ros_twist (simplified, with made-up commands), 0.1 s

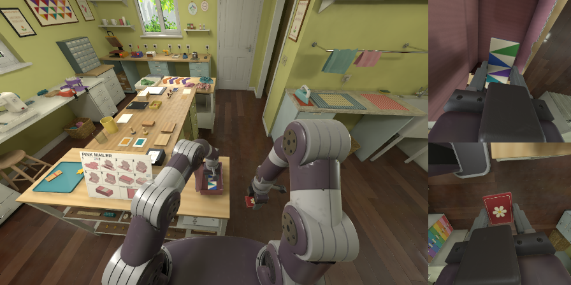R 319 -192 202, 0 0 -100, 100 6 0, 55. L 499 11 105, -3 0 -100, 0 -100 0, 51. Base. Camera 25 -1 876, 72 0 -70, 0 -100 0

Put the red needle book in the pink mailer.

right_twist: {linear: {x: 0.000, y: 0.000, z: 0.000}, angular: {x: 0.00, y: 0.00, z: 0.00}}
right_gripper: {position: 0.046}
left_twist: {linear: {x: 0.077, y: -0.005, z: -0.193}, angular: {x: 0.00, y: 0.00, z: 0.00}}
left_gripper: {position: 0.026}
cmd_vel: {linear: {x: 0.000, y: 0.000}, angular: {z: 0.00}}
